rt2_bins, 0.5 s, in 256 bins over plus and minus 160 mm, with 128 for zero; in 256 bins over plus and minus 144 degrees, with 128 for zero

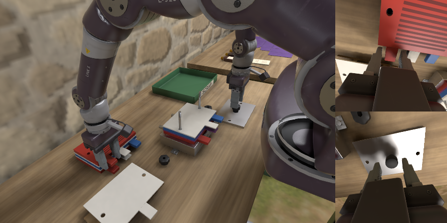R 294 -256 878, -1 0 -100, 1 -100 0, 50. L 520 224 867, -1 0 -100, 0 -100 0, 41. Base. Camera 109 478 1324, 49 -67 -56, -83 -55 -6

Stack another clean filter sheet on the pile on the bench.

0 128 128 128 128 128 128 119 128 128 149 128 128 128 143 128 128 128
